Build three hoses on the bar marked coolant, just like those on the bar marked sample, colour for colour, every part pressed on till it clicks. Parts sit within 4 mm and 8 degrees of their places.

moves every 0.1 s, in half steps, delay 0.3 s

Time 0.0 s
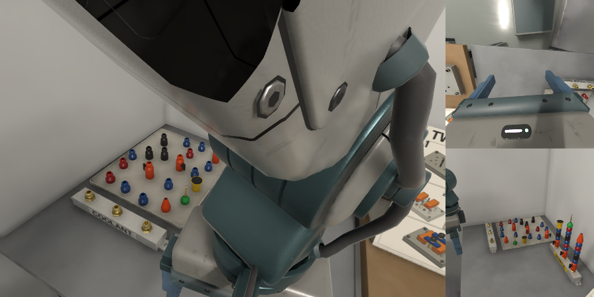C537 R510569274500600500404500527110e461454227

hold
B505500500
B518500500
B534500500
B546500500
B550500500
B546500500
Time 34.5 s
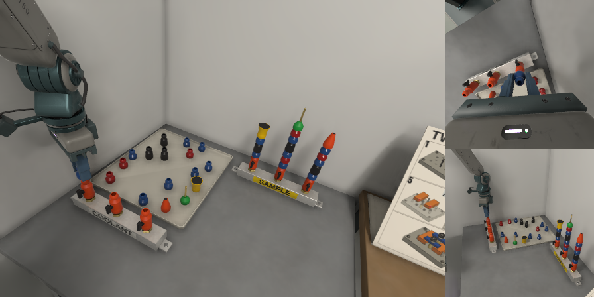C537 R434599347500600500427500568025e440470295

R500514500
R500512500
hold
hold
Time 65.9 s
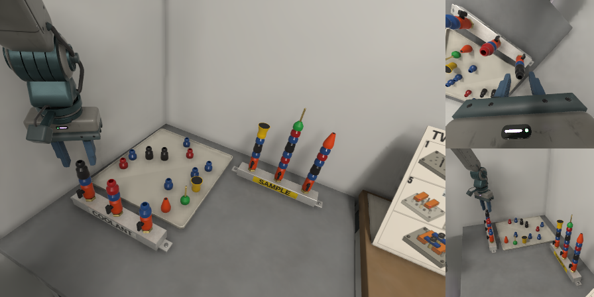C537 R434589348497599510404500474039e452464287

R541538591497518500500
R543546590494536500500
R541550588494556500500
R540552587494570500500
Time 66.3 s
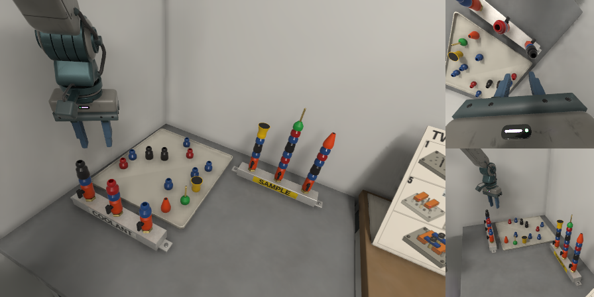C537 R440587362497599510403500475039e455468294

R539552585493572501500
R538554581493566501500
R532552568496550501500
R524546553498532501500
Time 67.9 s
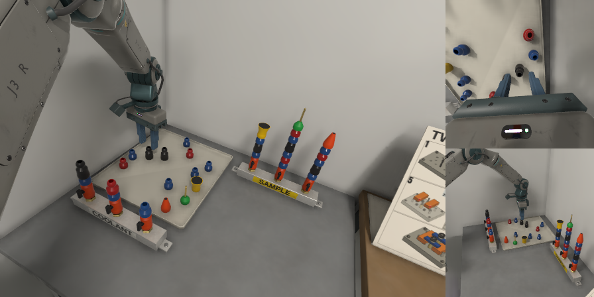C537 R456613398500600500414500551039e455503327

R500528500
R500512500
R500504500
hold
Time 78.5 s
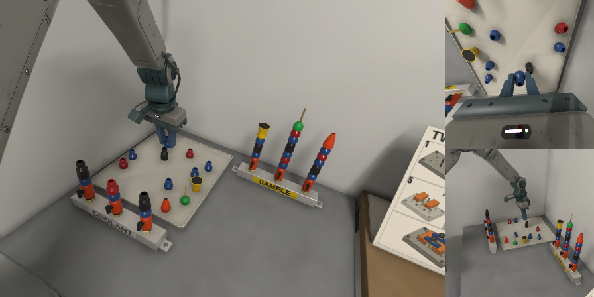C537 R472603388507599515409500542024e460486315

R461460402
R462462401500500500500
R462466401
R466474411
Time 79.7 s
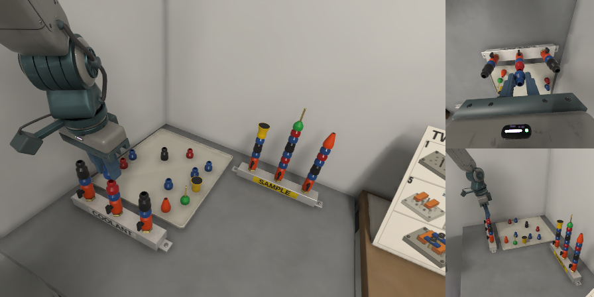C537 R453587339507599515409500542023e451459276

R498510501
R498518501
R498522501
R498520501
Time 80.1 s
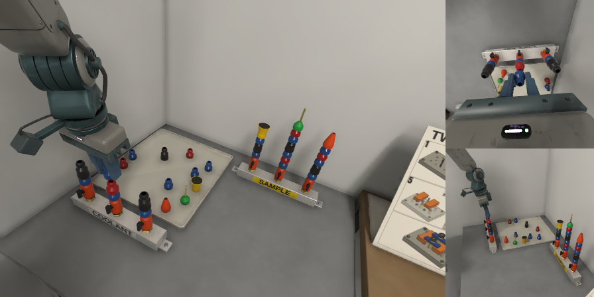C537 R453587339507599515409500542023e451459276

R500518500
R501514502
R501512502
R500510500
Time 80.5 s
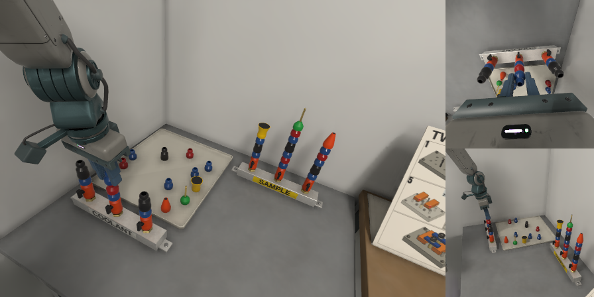C537 R453592339507599514409500542023e450461280

R500508500
hold
hold
R498502501498500501514
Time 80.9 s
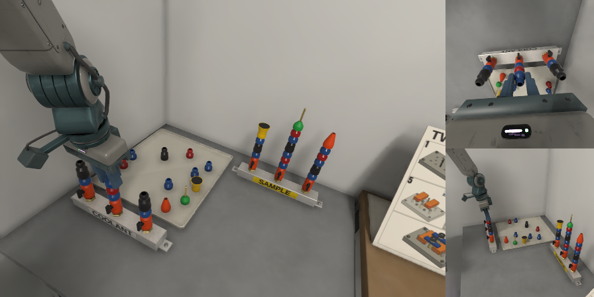C537 R453594339507599515409500542023e450462282

R498500501
hold
R499496498
R500486500
R502474499
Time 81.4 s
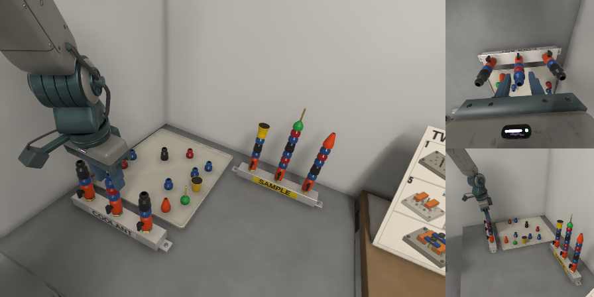C537 R453594339506599514409500542037e450462283

R504456502
R507446508
R520466523498500501500
R532496541496500501500
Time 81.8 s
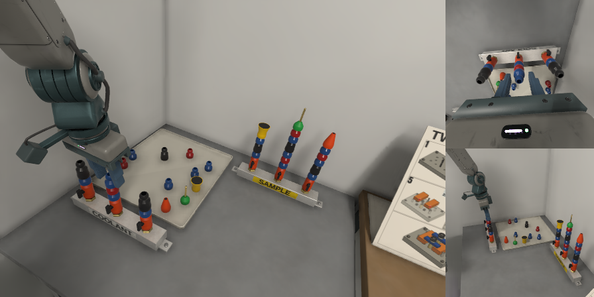C537 R453592339506599514409500542037e450461280

R544530554491500502500
R551552562490500503500
R553564562490500506500
R552568561490500506500
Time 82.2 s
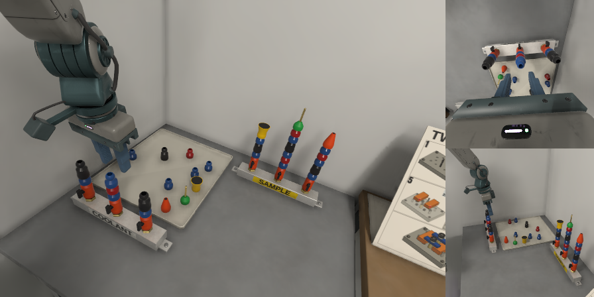C537 R457584344506599513409500542037e453460278

R549572558491500505500
R547572555493500504500
R539566546496500501500
R530556535498500501500
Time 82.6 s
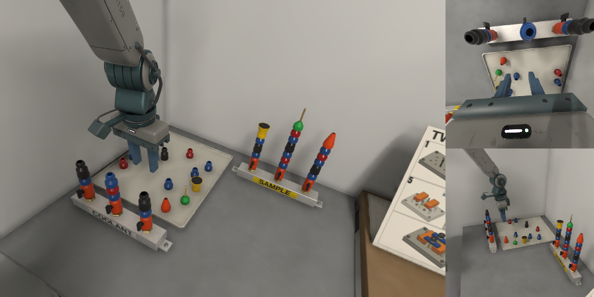C537 R468597357502600504409500542037e459471298

R517540523
R509526511
R503512503
hold
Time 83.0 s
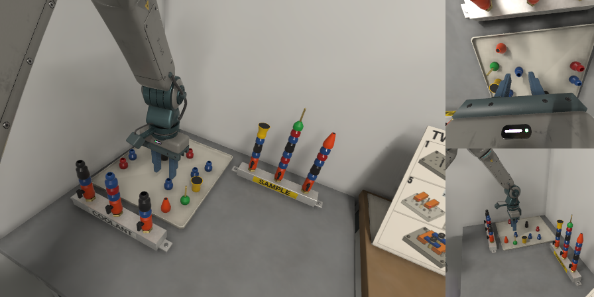C537 R475610366500600500409500542037e466484313

hold
hold
hold
R502508499
R502520499
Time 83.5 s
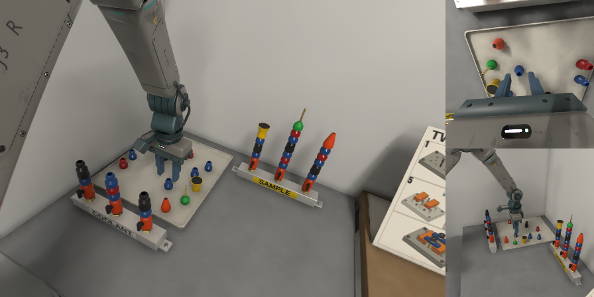C537 R477615369500600500409499542037e467487315

R502532499
R500538500499500498500
R500532500
R500522500
R502510499
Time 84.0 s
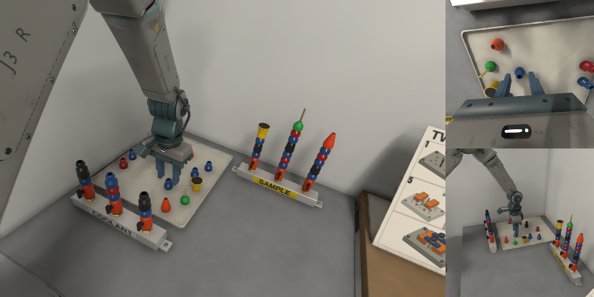C537 R477619369500600500409499542037e467489317

hold
hold
R500500500500500500463
hold
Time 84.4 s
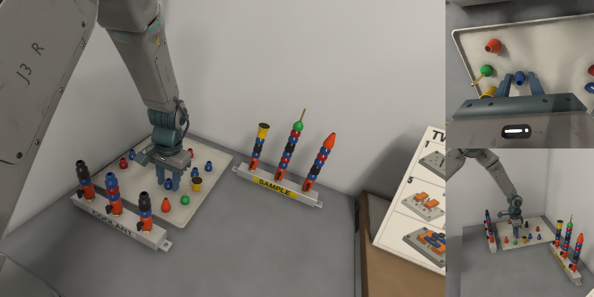C537 R477624368500600500409500542037e467493320

hold
hold
hold
hold
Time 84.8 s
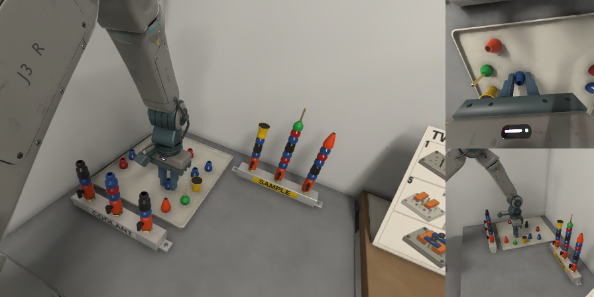C537 R477624368500600500409500542023e467493320

R500488500
R497472500
R488450495
R474434488
R455424478
R441424471
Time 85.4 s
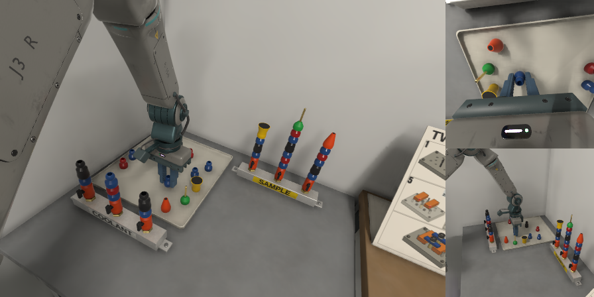C537 R477620368500600500409500542023e467491318

R429430466
R425436464
R422440461
R421444463
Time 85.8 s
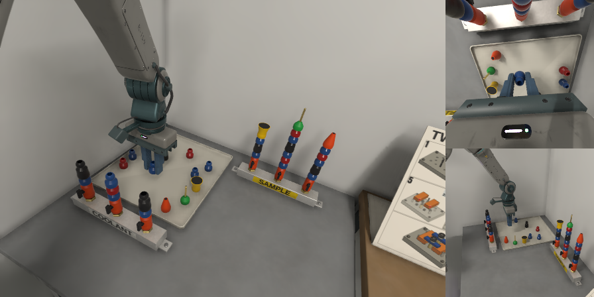C537 R466604363500600500409500542023e460479309

R419446461
R422450464
R432460466
R443474473
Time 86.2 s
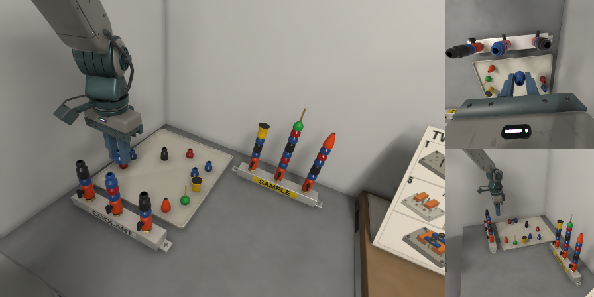C537 R452593356501600500409501542023e452470296

R460490481
R478502490501500502500
R492504497
hold
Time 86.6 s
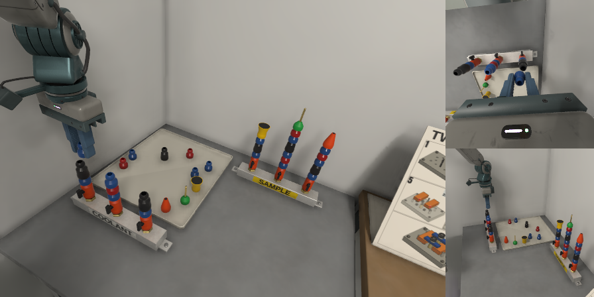C537 R436584348501600500409501542023e447464286

R500500500
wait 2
R500510500
R500520500
R500524500
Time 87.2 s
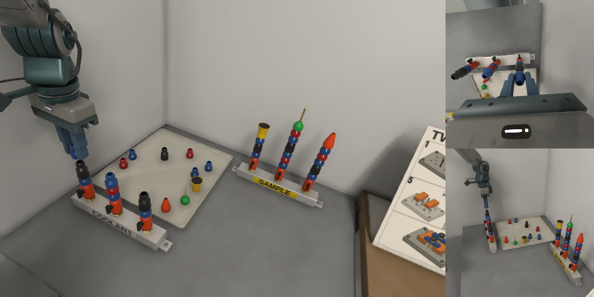C537 R434584347500600500409500542023e446464285

R500522500
R500518500
R500516500
R500514500
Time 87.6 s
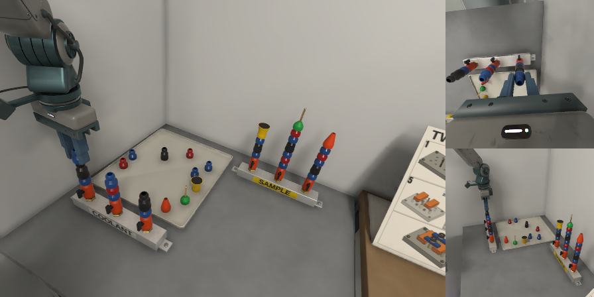C537 R434588347500600500409500542023e445465288

R500512500
hold
hold
R500504500500500500514
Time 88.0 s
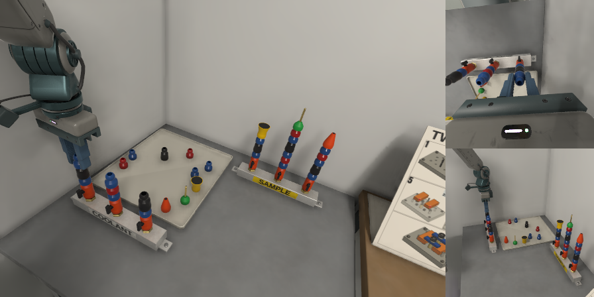C537 R434591347500600500409500542023e445467290

R500502500500500500515
hold
R500496500
R500484500
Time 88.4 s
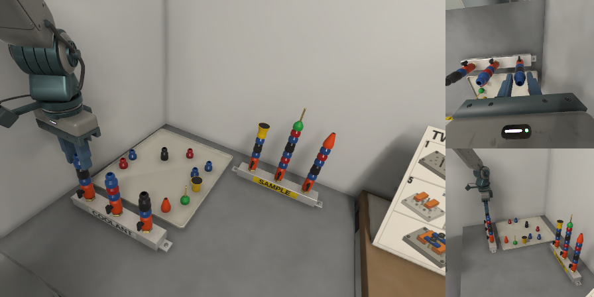C537 R434591347500600500409500542030e445467290

R500470500
R503452500
R508444503
R526462515
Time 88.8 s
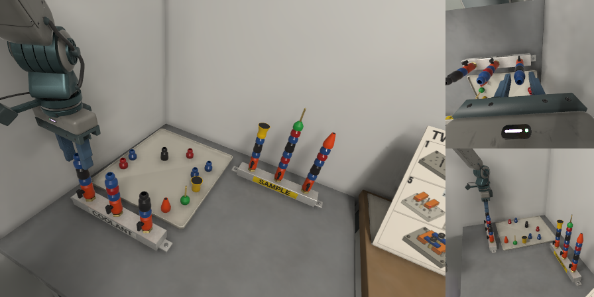C537 R434589347500600500409500542038e445466289

R549488529
R572516541
R586534548
R590544549
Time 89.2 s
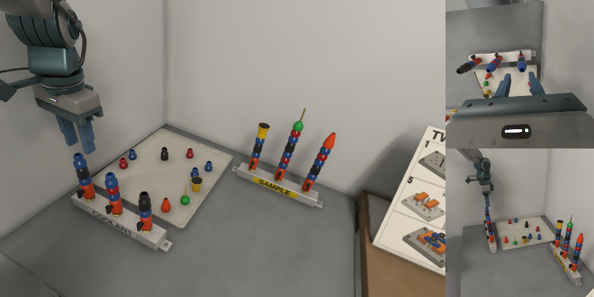C537 R437580349500600501409500542038e447463284

R588546551500500500500
R588548551
R590548549
R590548549
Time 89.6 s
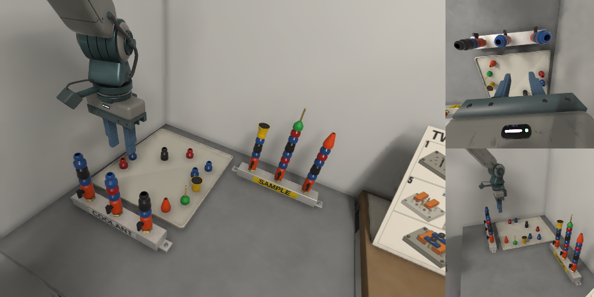C537 R455588360500600500409500542038e453468294

R587550549
R586552548
R583552548
R571550540
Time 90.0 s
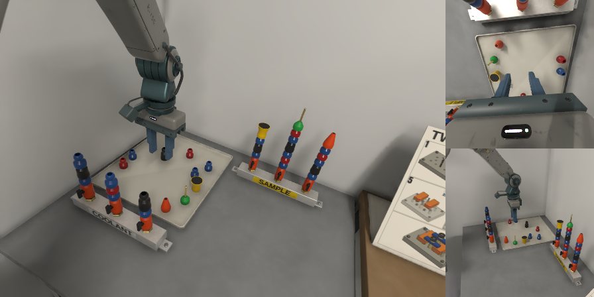C537 R474598371500600500409500542038e462478307

R556546531
R533534520
R516524510
R505512503
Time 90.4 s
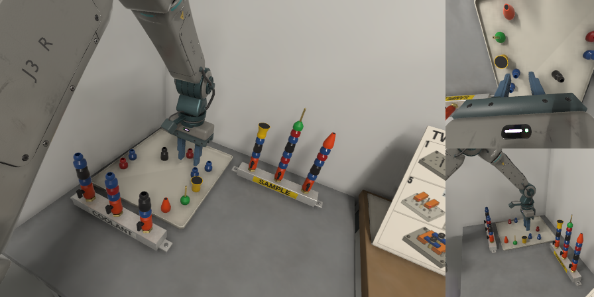C537 R491609380499600500409500542038e472490317

hold
hold
hold
R500500500
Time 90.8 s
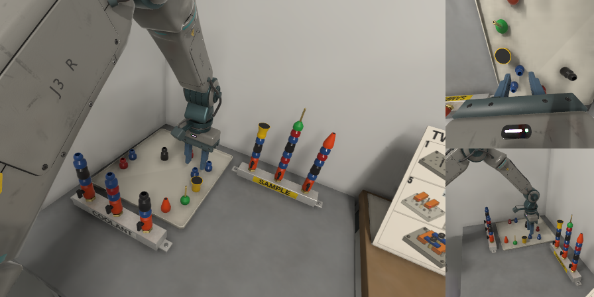C537 R494614383500600500409500542038e475496321

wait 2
R500510500
R500520500
R500534500
R500544500
R500538500
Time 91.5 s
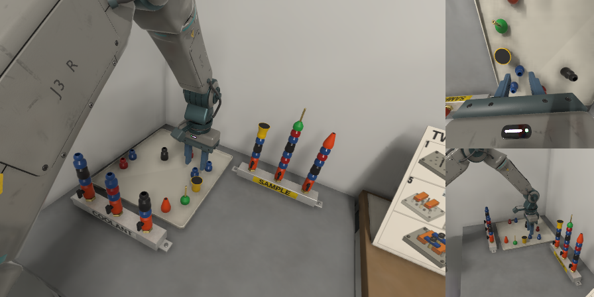C537 R494615383500600500409500542038e475496321

R500524500499500498500
hold
R500502500
hold
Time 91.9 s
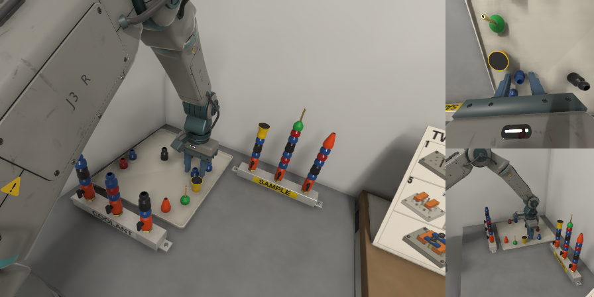C537 R494623382500600500409500542038e476501324

R500500500500500500462
hold
hold
hold
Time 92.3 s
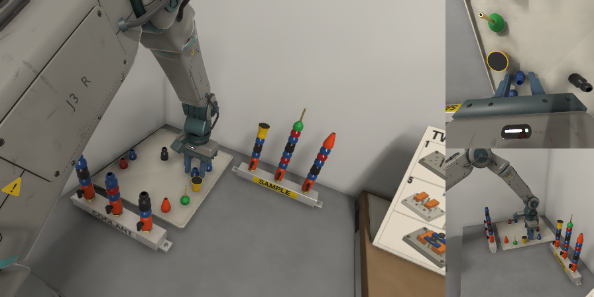C537 R494624383500600500409501542038e476502324

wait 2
R500490500
R499476498
R495456488
R491442474
R480436452
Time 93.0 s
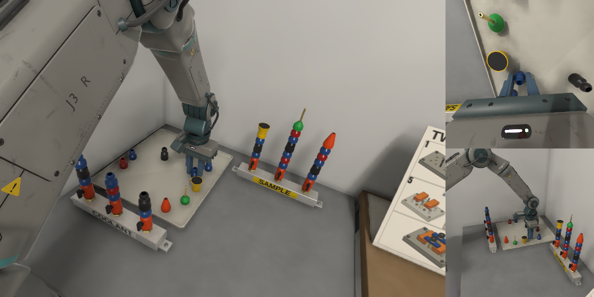C537 R494623383500600500409501542025e476501324

R471436435
R467440425
R468444422498500501500
R468446420
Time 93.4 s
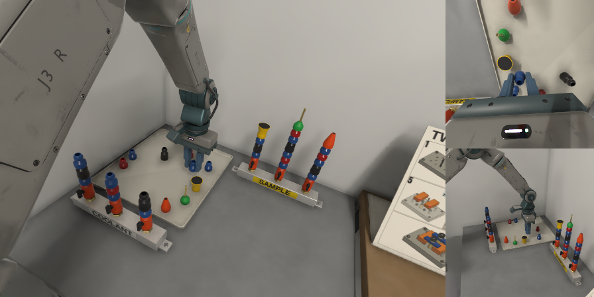C537 R492612377501600500409500542025e473491318

R466448421
R465450419
R465450419
R465452419
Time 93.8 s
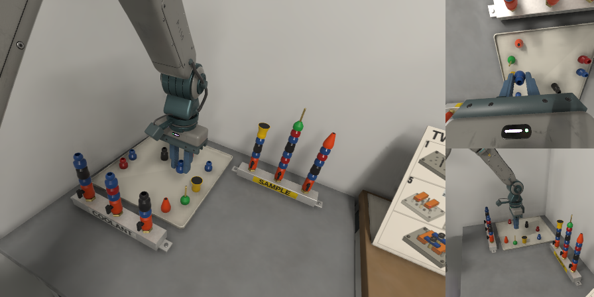C537 R485599361500600500409500542025e468476304

R468456422
R471468433
R476478444
R484494463
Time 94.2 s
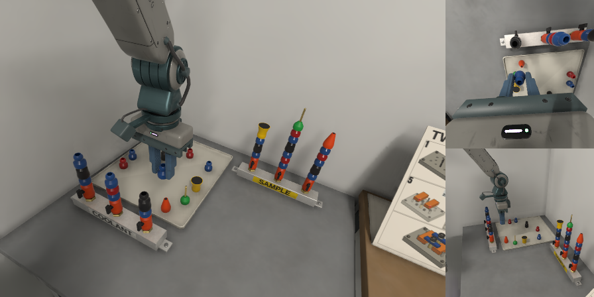C537 R478589343500600500409500542025e464464287

R492504478
R496506493
R499502498
hold
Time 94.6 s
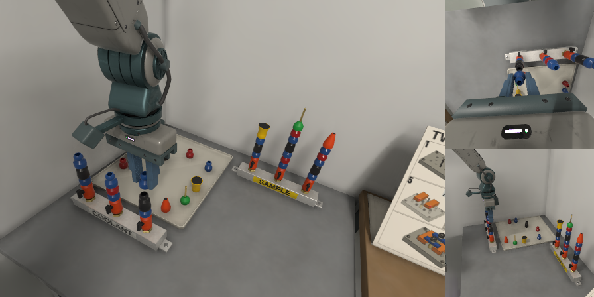C537 R473584331501600500409501542025e461459275

hold
R500510500501500502500
R500520500
R500524500
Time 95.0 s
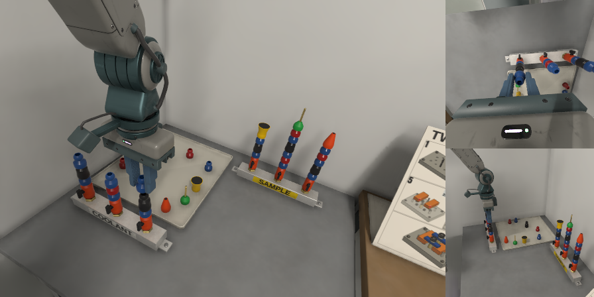C537 R472584330500600499409501542025e461459274

R501522502
R500518500
R500516500
R500514500
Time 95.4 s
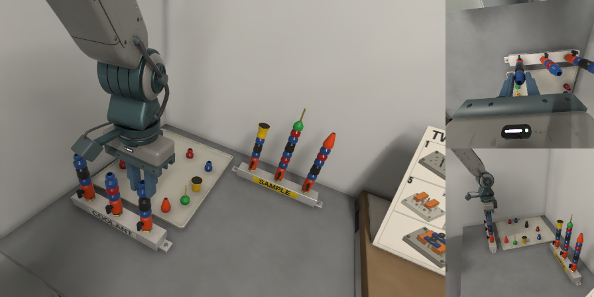C537 R472588330500600500409500542025e462460277

R500512500
R500512500
hold
hold
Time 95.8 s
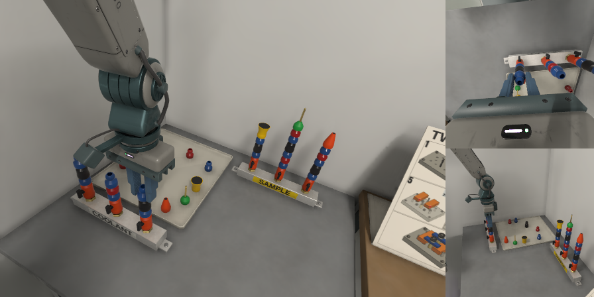C537 R472591330500600500409500542025e462461280

hold
R500506500500500500514
R500502500
R501500502
R502494499
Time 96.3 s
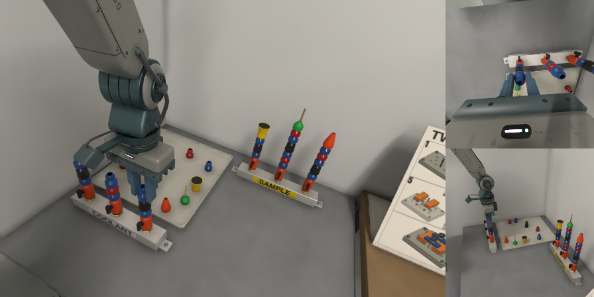C537 R472591330500600500409500542024e462461280

R502486499
R500474500
R500454506
R499444514
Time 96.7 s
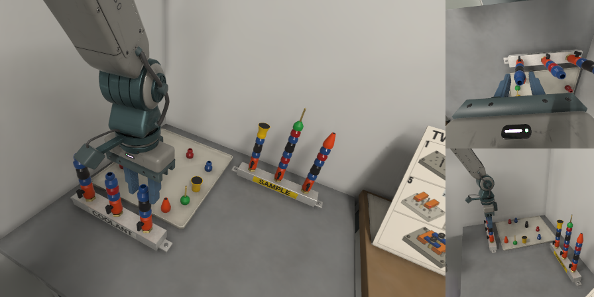C537 R472591330500600500409500542039e462461280

R498458538
R498484565
R496510588
R495528599
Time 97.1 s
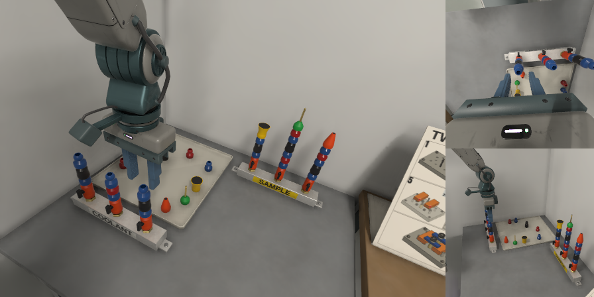C537 R472581332500600500409500542039e461458273

R495540599
R495546599
R495548599
R497548598
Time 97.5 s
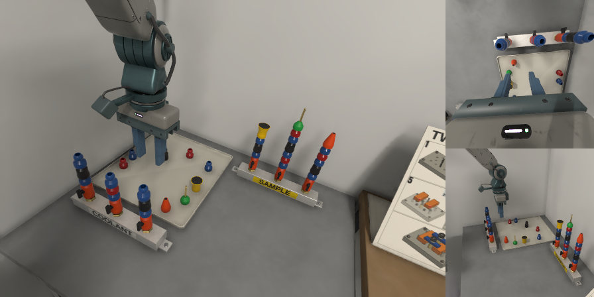C537 R471584351500600500409500542039e461463286

R497550598
R495550596
R494552595502500499500
R494552592
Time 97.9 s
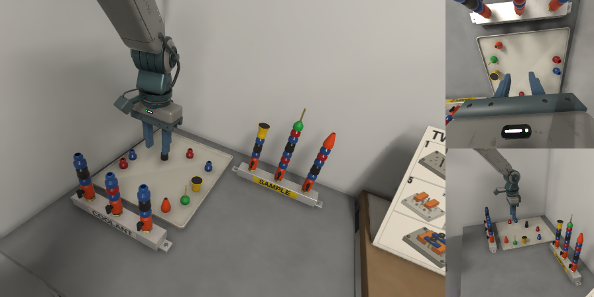C537 R470594372500600499409500542039e461476305

R495550578
R497544561
R498534538
R500524518
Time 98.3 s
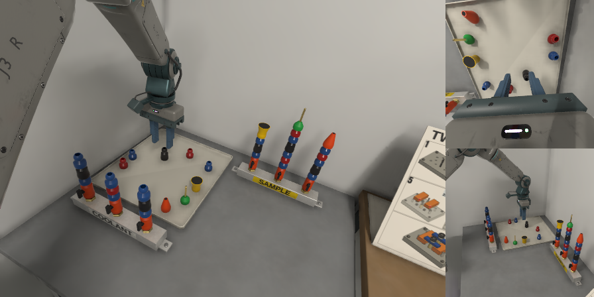C537 R469605392500600499409500542039e461492320

R500512506
hold
hold
hold
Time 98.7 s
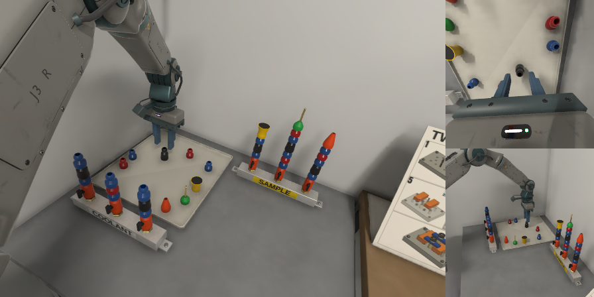C537 R468612399500600499409500542039e461503327

hold
R502510499
R503526500
R501544502
R500552500
R499544498
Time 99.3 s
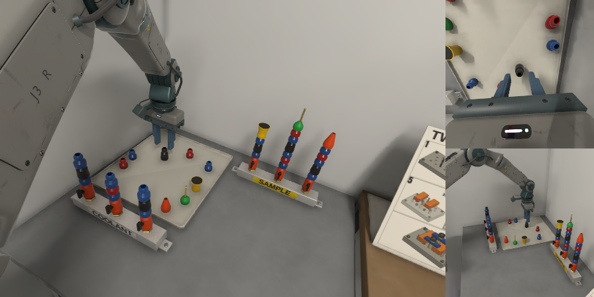C537 R468613399500600500409500542039e461504327

R502528499
R500514500
R500504500
hold
